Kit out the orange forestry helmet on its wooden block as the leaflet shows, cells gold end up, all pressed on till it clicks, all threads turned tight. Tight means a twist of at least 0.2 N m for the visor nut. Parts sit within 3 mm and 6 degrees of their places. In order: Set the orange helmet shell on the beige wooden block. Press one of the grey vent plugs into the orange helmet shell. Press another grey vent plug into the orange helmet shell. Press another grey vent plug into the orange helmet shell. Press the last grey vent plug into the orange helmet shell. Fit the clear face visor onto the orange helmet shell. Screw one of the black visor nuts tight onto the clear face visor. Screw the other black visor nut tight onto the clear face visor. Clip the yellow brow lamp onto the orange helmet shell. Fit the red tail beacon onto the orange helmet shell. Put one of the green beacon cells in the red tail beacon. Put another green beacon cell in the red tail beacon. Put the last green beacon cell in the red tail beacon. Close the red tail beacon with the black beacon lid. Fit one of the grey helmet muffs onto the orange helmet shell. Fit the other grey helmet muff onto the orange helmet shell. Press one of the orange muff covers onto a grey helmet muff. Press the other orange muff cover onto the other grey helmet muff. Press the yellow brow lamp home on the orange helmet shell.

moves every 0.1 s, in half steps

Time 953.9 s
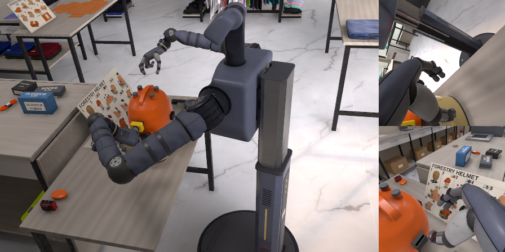C536 R430712664495576436400491498050t515514625i524579626m506579626r490540566l479539559e535696683 L420745545508594534402501519064t515493624i524414625m506414625r490460566l479461559e426700470

R495498493 B500500556
B500500550
B500500536
B501500516
R505502507 L501498506 B508500502
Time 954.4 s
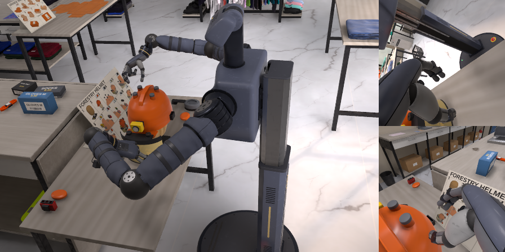C536 R414712648503577436402492485050t515514625i524579626m506579626r490540566l479539559e514696681 L421745528503594535400501506064t515493624i524414625m506414625r490460566l479461559e439700453

B522500498
L495502503 B537500499
B548500500
B551500500
B545500500
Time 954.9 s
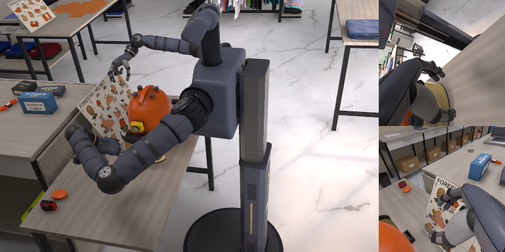C536 R393713656504576436401492485050t515514625i524579626m506579626r490540566l479539559e496696687 L399745537503594534400501506064t515493624i524414625m506414625r490460566l479461559e420700460

B533500500
B517500500
R511492496 B505500503
B500500510
B499500520
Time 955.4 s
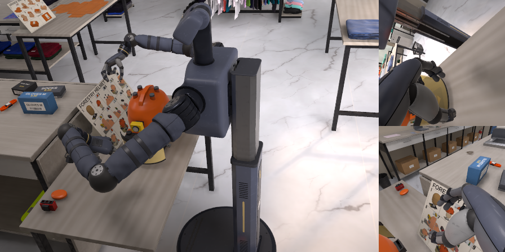C536 R387712657504576436402491484050t515514625i524579626m506579626r490540566l479539559e485696690 L394744538503594535400501505064t515493624i524414625m506414625r490460566l479461559e412700463

B499500529
R494502498 L497502498 B500500538
B500500545
R501498496 B500500553
B500500559
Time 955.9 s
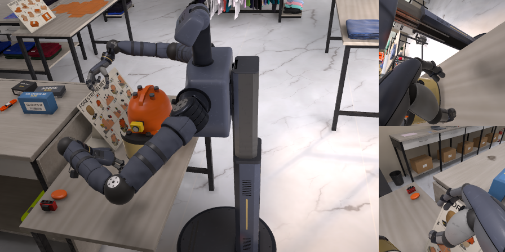C536 R373712637514576437405492470050t515514625i524579626m506579626r490540566l479539559e466696685 L398745520498594535400501490064t515493624i524414625m506414625r490460566l479461559e428700449

L501500498 B500500566
B500500570
B500500575
B500500578
R501498498 B500500580
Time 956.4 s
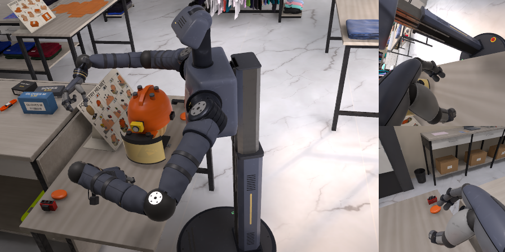C536 R355712592532576444419492443050t515514625i524579626m506579626r490540566l479539559e432696668 L414745488487594532408501461064t515493624i524414625m506414625r490460566l479461559e460700430

B500500581
B500500582
B500500581
B500500578
B500500575
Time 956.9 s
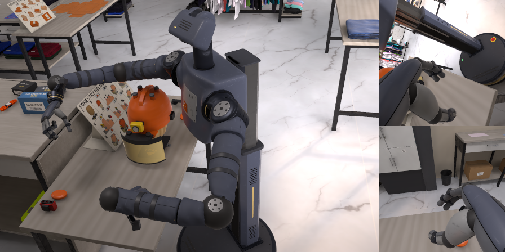C536 R351712543547576456440492421050t515514625i524579626m506579626r490540566l479539559e402696639 L439745462478594527424501435064t515493624i524414625m506414625r490460566l479461559e500700420

B500500571
B500500567
B500500561
B500500554
R500500503 B500500546
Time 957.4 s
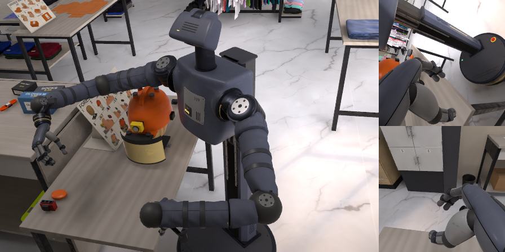C536 R359712506556576468460492409050t515514625i524579626m506579626r490540566l479539559e386696610 L463745448472594521441501419064t515493624i524414625m506414625r490460566l479461559e533700422

B500500538
B500500530
R499500502 L499500502 B500500521
R498500503 B500500512
L496500502
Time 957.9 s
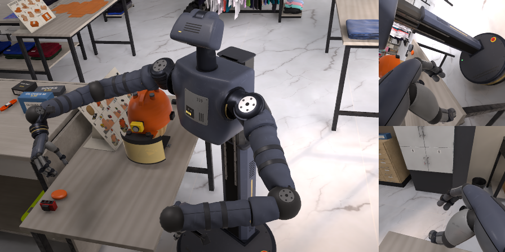C536 R363712494559576473468492406050t515514625i524579626m506579626r490540566l479539559e381696597 L472745444471594519448501415064t515493624i524414625m506414625r490460566l479461559e547700425

hold
hold
hold
hold
R487520510502508504500t500494500i499507500m500507500
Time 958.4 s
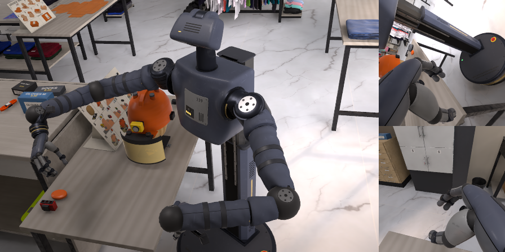C536 R363713494558577473467492406051t515514625i524579626m506580626r490540566l479539559e381696597 L472745444471594519448501415064t515493624i524414625m506414625r490460566l479461559e546701425

R471542523504520508500t500487500i499513500m500513500
R456566536508536512500
R446580542513550516500t500493500
R445582543516558518500
R449576541519560518500
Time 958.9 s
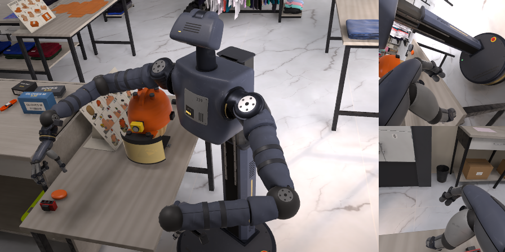C536 R349732504533587463432495427076t515501625i523592626m506592626r490540566l479539559e384696611 L471745444471594519448501415064t515493624i524414625m506414625r490460566l479461559e546701425

R454570538520560516500
R454566535523560513500
R453566534524560512500
R451568533524560509500
R451574530526562506500
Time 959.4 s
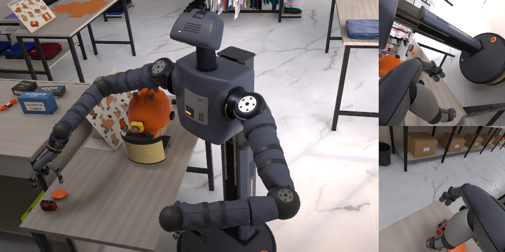C536 R335751514506596472404498473076t515501625i523592626m506592626r490540566l479539559e385698611 L472745444471594519448501415064t515493624i524414625m506414625r490460566l479461559e546701425

R448580530526562503500
R446590529526560500500e495536427
R446596529525554497500e498536416
R458584520518538497500e502532430
R477564513511522499500
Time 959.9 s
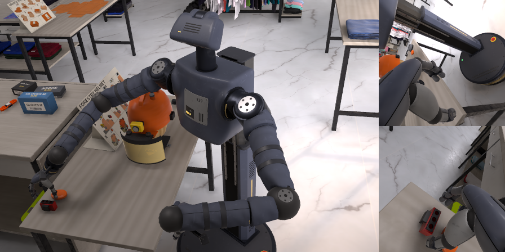C536 R323773521499599489401501515076t515501625i523592626m506592626r490540566l479539559e384708594 L471745444471594519448501415064t515493624i524414625m506414625r490460566l479461559e546701425

R489534507
hold
hold
hold
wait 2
R501500498
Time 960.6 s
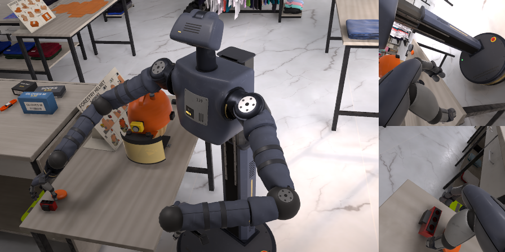C536 R321777522498600492402500519076t515501625i523592626m506592626r490540566l479539559e385710591 L471745444471594519448501415064t515493624i524414625m506414625r490460566l479461559e546701425

hold
R500500497
hold
hold
hold
R500518503
